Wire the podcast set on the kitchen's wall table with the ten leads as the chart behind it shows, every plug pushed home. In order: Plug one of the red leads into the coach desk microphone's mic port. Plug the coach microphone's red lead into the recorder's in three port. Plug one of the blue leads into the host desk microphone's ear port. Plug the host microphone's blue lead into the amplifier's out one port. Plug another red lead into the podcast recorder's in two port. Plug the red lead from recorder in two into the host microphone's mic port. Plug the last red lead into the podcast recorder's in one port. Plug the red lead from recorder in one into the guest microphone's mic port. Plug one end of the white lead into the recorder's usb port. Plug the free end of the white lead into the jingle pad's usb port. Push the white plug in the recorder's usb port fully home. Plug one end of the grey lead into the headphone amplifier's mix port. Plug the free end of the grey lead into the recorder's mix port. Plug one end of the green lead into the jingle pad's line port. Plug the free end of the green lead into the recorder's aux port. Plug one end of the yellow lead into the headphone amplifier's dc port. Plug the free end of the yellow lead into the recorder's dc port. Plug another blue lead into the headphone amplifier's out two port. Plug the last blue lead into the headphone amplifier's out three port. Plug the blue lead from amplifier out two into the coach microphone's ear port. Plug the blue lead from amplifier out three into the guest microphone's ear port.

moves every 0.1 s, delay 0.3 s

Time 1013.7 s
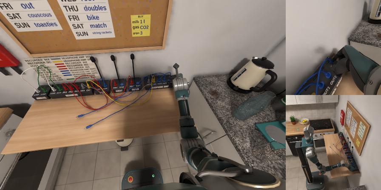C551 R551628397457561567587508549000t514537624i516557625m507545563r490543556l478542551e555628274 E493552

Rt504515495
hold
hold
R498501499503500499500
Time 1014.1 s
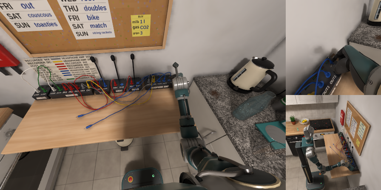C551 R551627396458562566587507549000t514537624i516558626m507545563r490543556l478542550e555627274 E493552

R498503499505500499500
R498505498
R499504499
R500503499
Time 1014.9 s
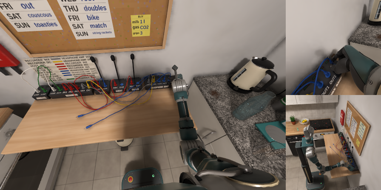C551 R551629397458560569587504550000t516537624i516558625m507545563r490543556l478542550e555628272 E493552

Rt502521492i504480492
Rt502526489i504476489
R499503499t503528487i504473487
R499505498t503531485i502470484
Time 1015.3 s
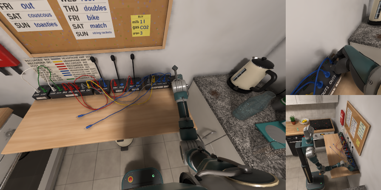C551 R551630397458559569587504550000t516537624i516558625m507545563r490543556l478542550e555628272 E493552

R499508498i503470485
R498511498
R498512499
R498514498
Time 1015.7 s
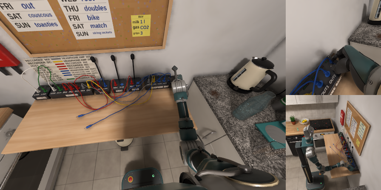C551 R550631397458559569587504550000t515538624i517558625m507545563r490543556l478542550e554629272 E493552

hold
hold
R499503499
R499499499
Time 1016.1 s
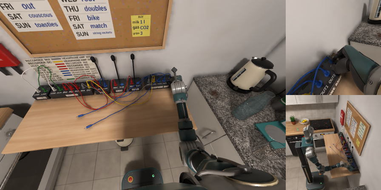C551 R550633397458559570587503550000t516538624i516558626m507545562r490543556l478542550e554629271 E493552

R499499499499500500500
hold
hold
Rt502516494i503484494
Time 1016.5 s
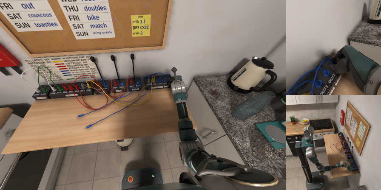C551 R550632397458559569587504549000t515538624i516558626m507545562r490543556l478542550e554629271 E493552

Rt500499500i500499500
Ri500501500
Rt500499500i499501500
Rt500499500i500502500
Rt500498500i500502500
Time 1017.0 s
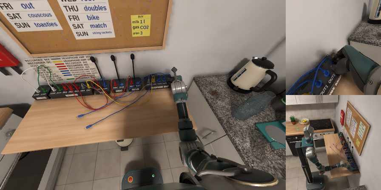C551 R550632397458559569587504549000t515537624i516559626m507545562r490543556l478542550e554629271 E493552

Rt500497499i500503499
hold
Rt500497500i499500500m500500502r500499502l500499501
Rm500499507r500498506l501498505
Ri500499500m499499505r500499505l501498504
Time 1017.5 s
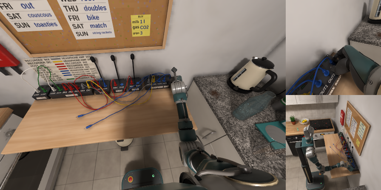C551 R550633396458559569587504549005t515534624i516563625m507545562r490543556l478542550e554629271 E493552

R500498498m499499508r500499503l501498506
R502497496r501498504l500500503e506500499
R504495492m500500505l500500503e509500495
R506490486r500499503
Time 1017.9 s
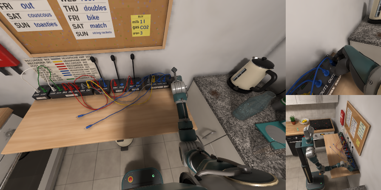C551 R550632396458559569587504550007t514531624i515562625m506543569r490541561l478540555e554629271 E493552

R507485480m500501502r500501503l501499502
R502481473500497498500
R492479468500494496500m500500501
R480478464499490495500
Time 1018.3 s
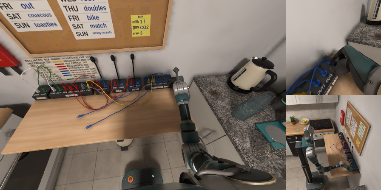C551 R553629391458559569587504549007t514531624i515563625m506543574r490540565l478539558e557630267 E493552

R471478462498488494500e516501483
R463480463497486492500e515500488
R457484466497486492500e509500493
R452488472498486492500e502500499
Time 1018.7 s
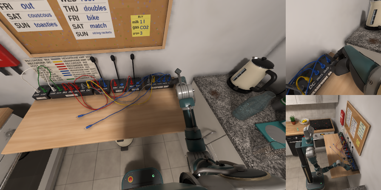C551 R546621377455563563581499559007t514531624i515563625m506543574r491540566l479539559e562631260 E493552

R447493478498486492500e495500504
R443496483497485492500e490500510
R442498485497485492500e487499513
R442499485497486492500e485499515
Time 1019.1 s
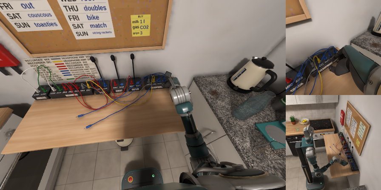C551 R531616366452570553569493572007t514531624i515563625m506543574r491540566l479539559e564631258 E493552

R442498484498486492500e482499516
R442498484498486493500e480499517
R442498484498486493500e486495523
R442498485497486492500e491490530
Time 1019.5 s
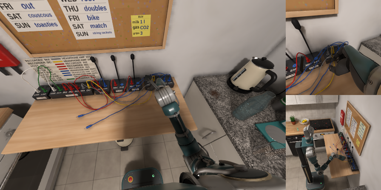C551 R505616359451578539550488586007t514531624i515563625m506543574r491540566l479539559e557631264 E493552

R442498485497486492500e493484537
R442498484497486493500e491482539
R442498484498485493500e490477542
R442498484498485492500e482477539
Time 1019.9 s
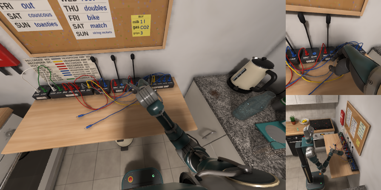C551 R482616352454585527531487594007t514531624i515563625m506543574r491540566l479539559e552627276 E493552

R442498484498486492500e470480530
R441499483497486492500e460485520
R441499483497486493500e457486515
R442499483497486493500e457483514
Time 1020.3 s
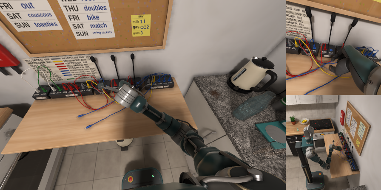C551 R459616345460590516511487599007t514531624i515563625m506543574r491540566l479539559e544619290 E493552

R442499483498486493500e462473521
R442502483498486492500e467463527
R444507483498486492500e469459528
R447514482498486493500e470460522
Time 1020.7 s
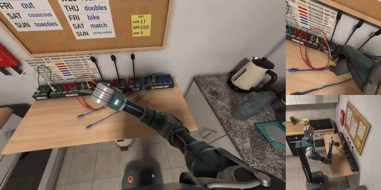C551 R439616339467594506493491599007t514531624i515563625m506543574r491540566l479539559e531614295 E493552

R451521481498487493500e470462516
R459525483498489494500e473466510
R470528488498492496500e479475505
R483525493498495498500e488484503
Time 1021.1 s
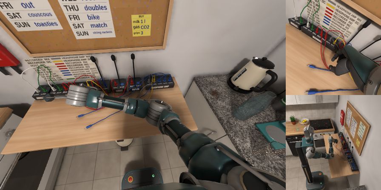C551 R417621332478597498473496596007t514531624i515563625m506543574r491540566l479539559e517599305 E493552

R493520496499497500500e495492502
R499512498e500498501
Re501500500
hold
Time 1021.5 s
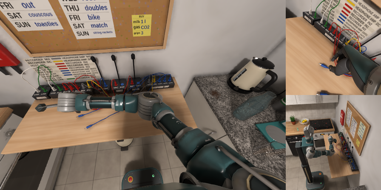C551 R407631328484599494463500593007t514531624i515563625m506543574r491540566l479539559e508588308 E493552

hold
hold
hold
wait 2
R502500499
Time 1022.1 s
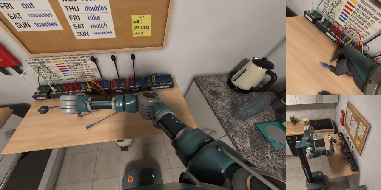C551 R407634328484598494462500593007t514531624i515563625m506543574r491540566l479539559e508587308 E493552

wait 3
R498506498500501500500
R496513496
R494520495500502500500
R495521495
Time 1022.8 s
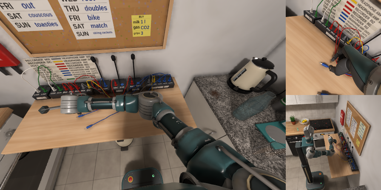C551 R407634328484598494462500593007t514531624i515563625m506543574r491540566l479539559e508588308 E493552

R497518496
R499513498
R500509499
R501506499
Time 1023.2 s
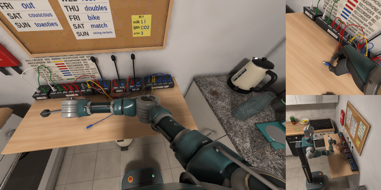C551 R405641327484598494464500593007t514531624i515563625m506543574r491540566l479539559e506591305 E493552

hold
hold
Rt501500500
hold
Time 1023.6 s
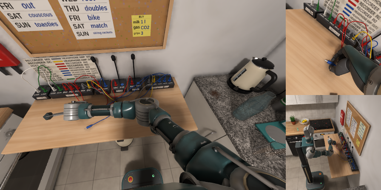C551 R405645327483598494465500593007t514531624i515563625m506543574r491540566l479539559e505593304 E493552

Rt501500501
hold
R500501499
R500502499
R500503499
R500504499
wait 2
Rt500506500i500495500
hold
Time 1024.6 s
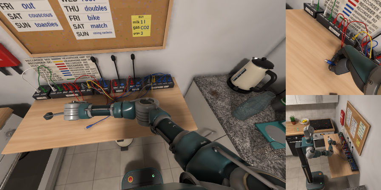C551 R404645327483598494464500593006t515532625i515563625m506543574r491540566l479539559e505593304 E493552

Rt500507499i500495500
R500504500t500508499i500495500
Rt500508499i500499500
Rt501506498i501496498m500500499r500500499
Rt501511496i501492497m500500497r500500497l500501498
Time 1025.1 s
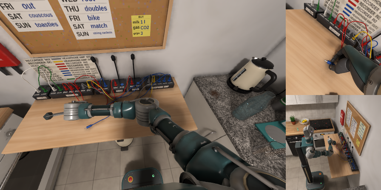C551 R404645327483598494464500593002t515534625i516558626m506543574r491540566l479539559e505593304 E493552

Rt501512496i501491497l501500497
Rm500500497r500500497
Rm500500497r499500497l501501497
Rm500500497l500500498
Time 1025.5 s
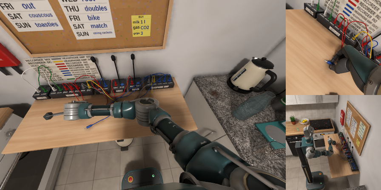C551 R404645327483598494464500593000t515535625i516557625m506544572r491540564l479539558e505593304 E493552

Rm500500497r500500497l500500498
Rm500500497r500500497l500500498
R500503500
R500502500m500500497r500501497l500501498
R501499500500501499500
